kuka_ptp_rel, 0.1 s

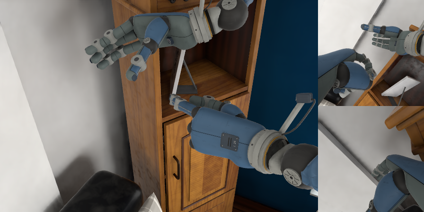R joints 147 24 28 111 44 53 20, 861 -267 320, 85 38 -36, 39 -92 -7, 154, tips 26 -17 196, 37 167 199, 7 168 200, -22 168 194. L joints 112 26 55 105 -73 13 69, 630 -180 173, -28 -88 -39, -94 34 -8, 0, tips 56 -123 151, 50 -176 193, 9 -65 103, -18 -60 95. Torso joints 323. Camera 932 431 677, -21 -78 -59, -96 28 -4

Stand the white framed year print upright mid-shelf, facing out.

L: PTP_REL {A1 -2.23, A2 -2.04, A3 1.53, A4 -2.43, A5 -8.57, A6 -0.87, A7 7.28}
